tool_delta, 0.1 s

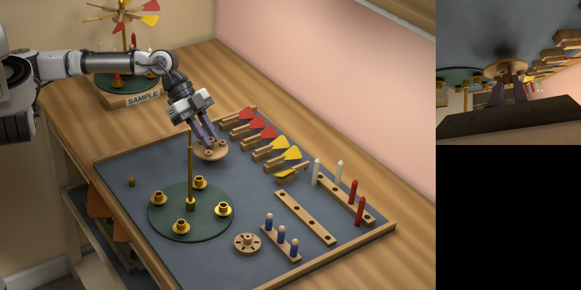R 0 892 1201, 53 68 -51, 69 0 72, 19. Base. Camera 973, 1 60 80, 100 -2 0

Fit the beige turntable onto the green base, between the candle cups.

R461479476513500512481 B500500500
